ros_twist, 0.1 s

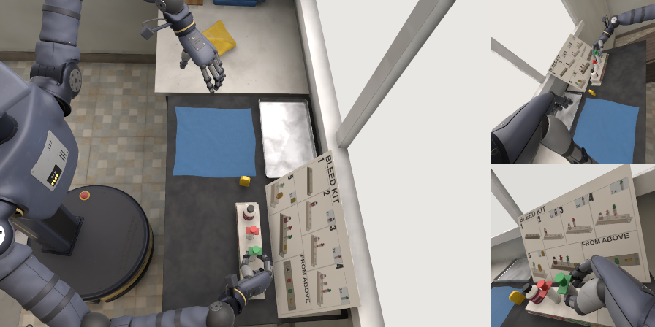R 688 -117 925, -14 84 -53, 99 13 -5, 16, tips 15 29 124, 23 60 126, 6 60 125, -10 43 56, -22 42 51. L 442 311 1133, 0 0 -100, -85 52 0, 96, tips 15 12 123, 21 -106 124, 4 -106 125, -13 -107 122, -28 -104 102. Base. Camera 578 -375 1995, 4 45 -89, 99 13 11

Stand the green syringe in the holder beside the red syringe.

right_twist: {linear: {x: 0.003, y: 0.002, z: -0.005}, angular: {x: 0.00, y: 0.00, z: 0.00}}
right_gripper: {position: 0.001}
right_thumb: {thumb_x: 0.000, thumb_y: 0.000, thumb_z: 0.000}
right_index: {index_x: 0.000, index_y: 0.000, index_z: 0.000}
right_middle: {middle_x: 0.000, middle_y: 0.000, middle_z: 0.000}
right_ring: {ring_x: 0.000, ring_y: 0.000, ring_z: 0.000}
right_little: {little_x: 0.000, little_y: 0.000, little_z: 0.000}
left_twist: {linear: {x: 0.000, y: 0.000, z: 0.000}, angular: {x: 0.00, y: 0.00, z: 0.00}}
left_gripper: {position: 0.096}
left_thumb: {thumb_x: 0.000, thumb_y: 0.000, thumb_z: 0.000}
left_index: {index_x: 0.000, index_y: 0.000, index_z: 0.000}
left_middle: {middle_x: 0.000, middle_y: 0.000, middle_z: 0.000}
left_ring: {ring_x: 0.000, ring_y: 0.000, ring_z: 0.000}
left_little: {little_x: 0.000, little_y: 0.000, little_z: 0.000}
cmd_vel: {linear: {x: 0.000, y: 0.000}, angular: {z: 0.00}}
